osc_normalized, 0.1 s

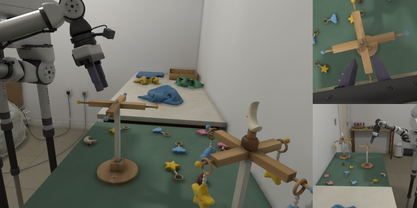R 610 -166 306, 34 5 -94, 17 -99 0, 36. Base. Camera 913 -747 456, -21 93 -30, 97 23 5

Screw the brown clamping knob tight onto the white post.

[0.002, 0.001, 0.023, 0.000, 0.000, 0.000, 0.35, 0.000, 0.000, 0.000]
